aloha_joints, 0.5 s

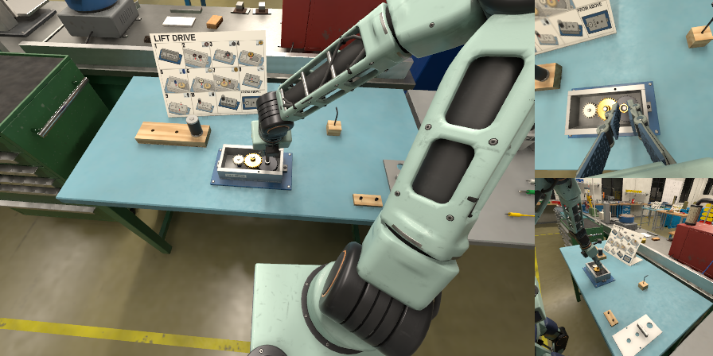R joints 30 36 61 134 -93 35 -84, 461 148 120, 42 6 -91, 13 -99 -1, 17. Torso joints 429. Base. Camera -11 137 692, 54 2 -84, 3 -100 0
[0.530, 0.620, 1.071, 2.335, -1.626, 0.613, -1.464, 0.12, 0.429, 0.000, 0.000, 0.000]

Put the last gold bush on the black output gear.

[0.514, 0.639, 1.052, 2.335, -1.663, 0.618, -1.434, 0.07, 0.429, 0.000, 0.000, 0.000]
